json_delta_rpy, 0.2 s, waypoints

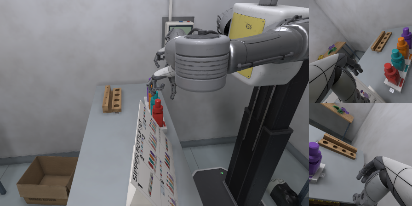R 335 -562 209, 0 0 -100, 94 -35 0, 37, tips 14 24 134, 26 77 135, 6 78 135, -11 44 71. L 440 1 291, -1 -3 -100, -86 51 -1, 69, tips 12 -8 134, 26 -94 136, 7 -94 135, -11 -44 71. Base. Camera 594 745 696, -13 -85 -51, -99 15 1

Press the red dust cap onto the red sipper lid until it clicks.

{"done": true}
